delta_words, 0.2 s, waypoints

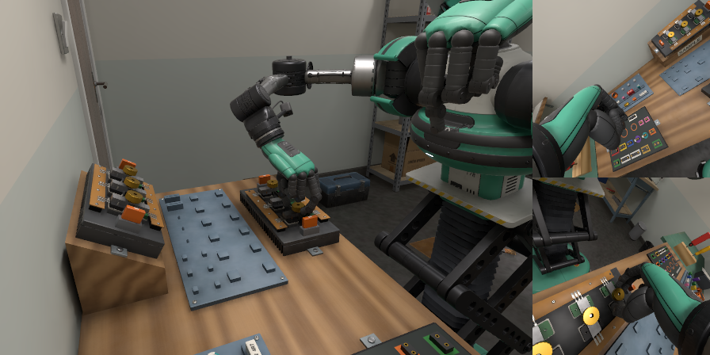R 61 318 637, 0 100 1, 80 1 -60, 31, tips 15 24 124, 24 69 125, 7 69 125, -10 40 66, -22 40 59. L 181 82 355, 0 100 0, 93 0 38, 0, tips 21 -44 81, 17 -48 125, 6 -43 74, -10 -40 66, -22 -38 60. Base. Camera 387, 0 38 93, 100 0 0

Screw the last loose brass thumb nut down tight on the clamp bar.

R away 1 ccw 1 close 25t502513497i499492499m499491498r500500500l501500498 L away 2 tipaway 0t500500500i500500500m500500500r500500500l500500500 B500501500
